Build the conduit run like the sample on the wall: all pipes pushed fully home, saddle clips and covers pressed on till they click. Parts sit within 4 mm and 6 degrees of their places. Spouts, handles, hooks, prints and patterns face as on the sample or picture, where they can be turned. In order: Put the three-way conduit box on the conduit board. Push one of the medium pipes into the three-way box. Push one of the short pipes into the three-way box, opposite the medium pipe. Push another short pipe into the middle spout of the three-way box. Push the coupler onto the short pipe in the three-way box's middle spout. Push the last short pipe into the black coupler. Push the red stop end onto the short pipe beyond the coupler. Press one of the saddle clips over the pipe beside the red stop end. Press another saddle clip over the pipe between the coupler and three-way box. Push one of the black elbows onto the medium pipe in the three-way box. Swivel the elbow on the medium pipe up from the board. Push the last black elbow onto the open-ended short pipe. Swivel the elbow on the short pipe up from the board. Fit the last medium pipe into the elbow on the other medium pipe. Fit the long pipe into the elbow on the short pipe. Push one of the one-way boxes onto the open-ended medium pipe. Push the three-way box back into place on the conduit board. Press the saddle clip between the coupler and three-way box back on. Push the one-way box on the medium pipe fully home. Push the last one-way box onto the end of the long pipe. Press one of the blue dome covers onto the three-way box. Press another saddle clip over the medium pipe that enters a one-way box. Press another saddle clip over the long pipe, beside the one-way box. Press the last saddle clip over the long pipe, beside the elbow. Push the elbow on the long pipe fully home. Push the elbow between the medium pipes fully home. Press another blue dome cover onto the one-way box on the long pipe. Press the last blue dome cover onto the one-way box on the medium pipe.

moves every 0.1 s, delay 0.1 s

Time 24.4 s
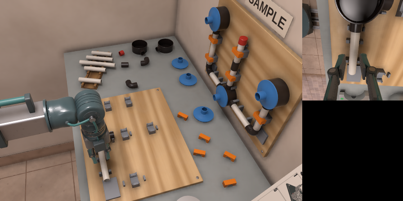C546 R467683368500600499590500543028e444625356

R471499582500477500500
R471500583501477501500
R470500583501477501500
R470500583501477501500
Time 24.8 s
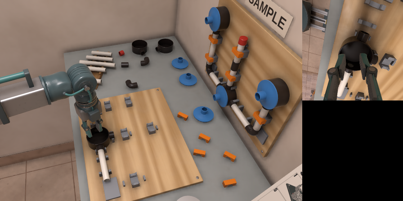C546 R457682394501600499576500565028e436624378

R470500583501477500500
R471500583500477500500
R471500583501477500500
R471500583500477501500
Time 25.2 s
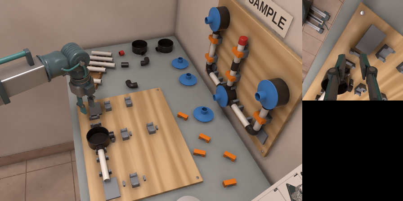C546 R447682420501600499558500582028e429624401

R470501583501477501500
R470501583501477501500
R471503582501478500500
R472506578501479500500
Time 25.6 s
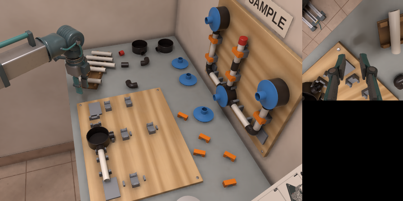C546 R437682446500600500535500594028e422625425

R475510571500481500500
R481513554500485501500
R487514535500490501500
R493511518
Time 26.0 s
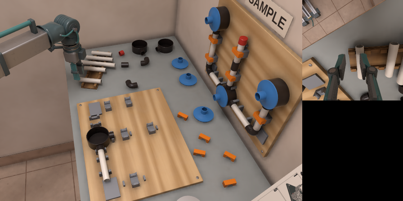C546 R429686468500600499515501599028e415627446

R497507507501498500500
hold
hold
hold
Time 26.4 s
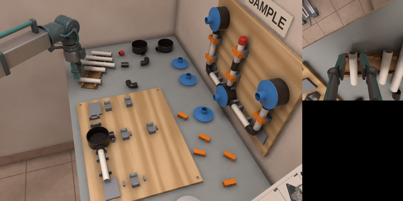C546 R428688471500600500512500599028e414629450

R500507500
R500515500
R501520500
R501519500
R501513500
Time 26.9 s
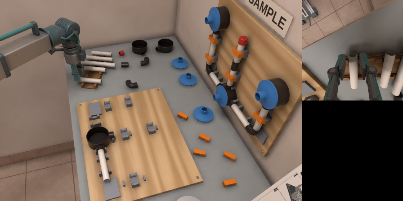C546 R428691471500600500512500599028e414632450

hold
hold
R500500500500500500481
hold
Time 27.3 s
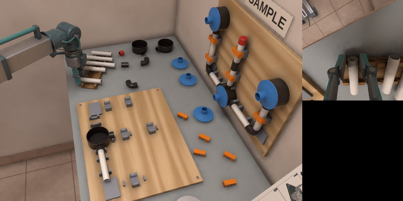C546 R428695471500600500512500599028e414635450

hold
hold
hold
hold
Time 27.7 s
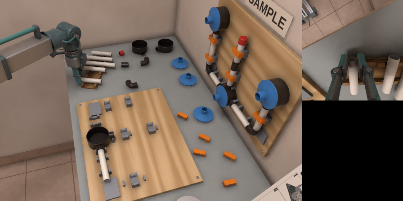C546 R428695471500600500512500599018e414635450

hold
hold
R500493500
R500484498500501500500
R504472490500507500500
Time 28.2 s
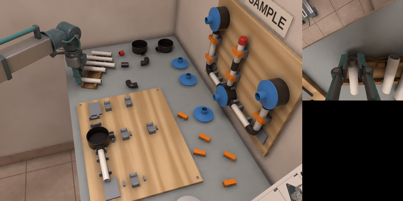C546 R428694471500600500512500599018e414635450

R510466478500516500500
R519469459500531500500
R527476443500543500500
R533487431500552500500
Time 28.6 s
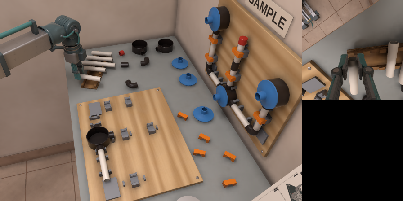C546 R430685465500600500526500596018e416627445

R535494426500556500500
R534500427499555500500
R531504433499551500500
R525508446499541500500
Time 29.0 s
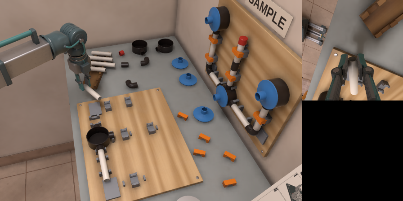C546 R442682443500600501575500566018e425624424

R518512461500530500500
R510516477500518499500
R505518489
R502515496
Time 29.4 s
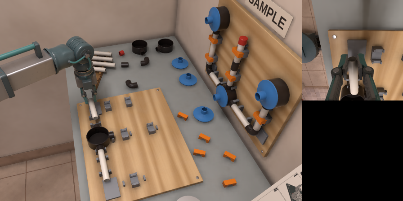C546 R449685429499600500595500532018e430627411

hold
hold
hold
hold
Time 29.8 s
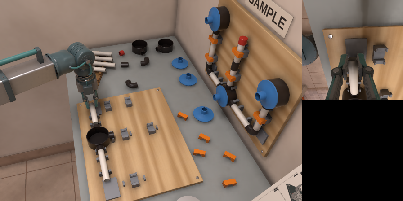C546 R449689427500600500596500529018e431630411

R500502501500500501500
R500505501
R500507501
R500508501
R500507500
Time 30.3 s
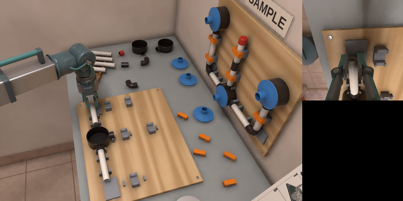C546 R449690428499600500596500529018e431631411

R500505499
R501503497
R501501496
R501501495
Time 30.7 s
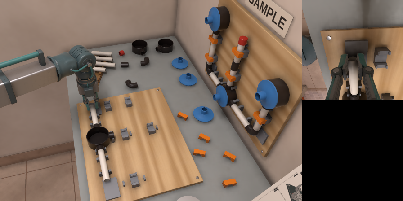C546 R449692427499600500596500529018e431632411

R501500494
R502500492
R503500491
R502500493
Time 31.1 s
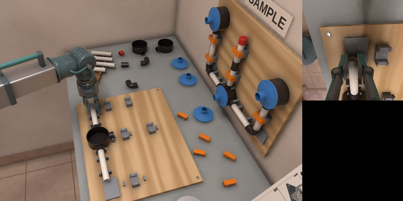C546 R450692425499600500596500529018e431633409

hold
hold
hold
R503500493
R504500489
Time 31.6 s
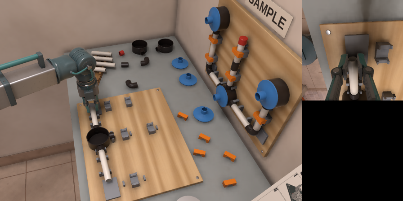C546 R450692425499600501596500529018e432633408

R505500486
R504500485
R504501487
hold
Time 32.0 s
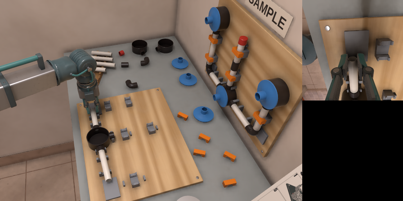C546 R451692422499600501596500529018e432632406

hold
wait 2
R501500497
R500500500
R500500502
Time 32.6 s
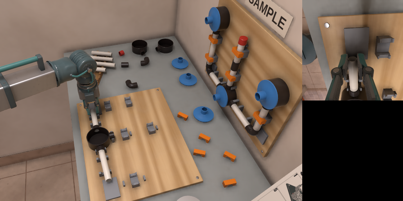C546 R451692422499600501596500529018e432632405

R500500504499500500510
hold
hold
hold
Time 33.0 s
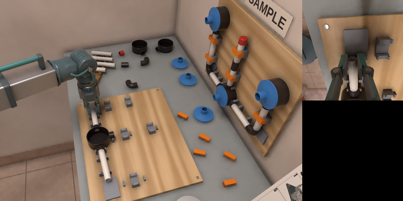C546 R451692422499600501596501529021e432633406

hold
hold
R499499500
R499493500
R499486501
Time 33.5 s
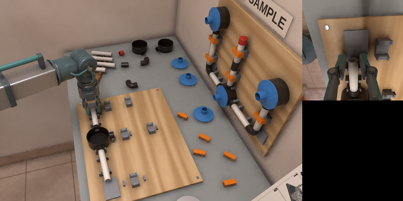C546 R451692423499600500596501529028e432632406

R500481505500497500500
R501480513500493500500
R502484529500485500500
R504488547500477499500
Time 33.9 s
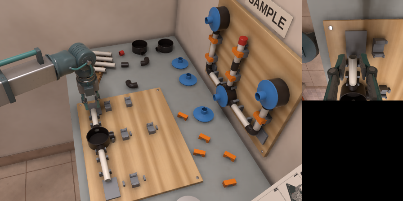C546 R451686425499600500594501533028e432628408

R505493564500468499500
R505495575500462500500
R505498581500459500500
R505499583500458500500
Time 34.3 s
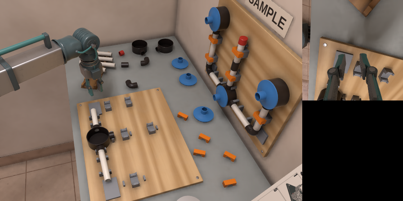C546 R452683444500600500578500563028e434626424

R505501584500458500500
R505502582500458500500
R505505576501461500500
R504508566501466500500
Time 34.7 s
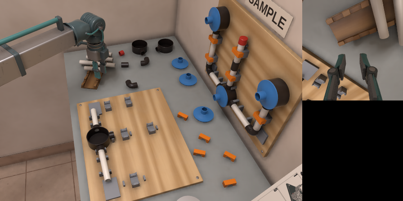C546 R453684471500600499541501591028e437626449

R503511549501475500500
R502512532500483500500
R501509517
hold
